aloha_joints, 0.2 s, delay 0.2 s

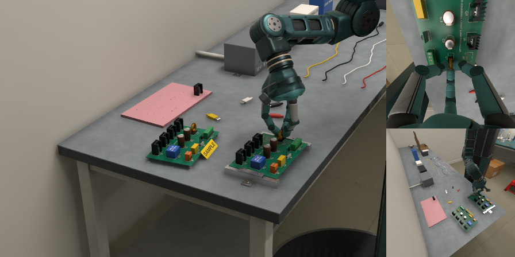R joints -43 -13 113 41 -98 97, 189 199 53, -2 -1 -100, 68 -74 -1, 6, tips 0 -12 153, 11 6 154, -7 4 152. Torso joints 780. Base. Camera -13 1522 763, 27 -84 -47, -96 -29 -4
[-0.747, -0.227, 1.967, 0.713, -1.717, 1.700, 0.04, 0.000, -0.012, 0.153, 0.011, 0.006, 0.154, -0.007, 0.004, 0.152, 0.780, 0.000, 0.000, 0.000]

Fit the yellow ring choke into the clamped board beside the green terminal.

[-0.749, -0.251, 1.983, 0.706, -1.681, 1.660, 0.00, 0.000, -0.007, 0.151, 0.003, 0.002, 0.151, -0.002, 0.002, 0.149, 0.780, 0.000, 0.000, 0.000]
